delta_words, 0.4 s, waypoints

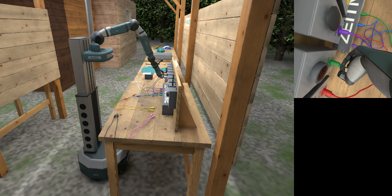R 182 501 1794, 62 46 63, -5 83 -55, 0, tips 18 40 106, 19 55 107, 6 44 72. Base. Camera 1509, 0 39 92, 100 -1 0

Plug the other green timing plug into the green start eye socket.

R right 7 up 1t502514491i503486492m500500495 B500500500
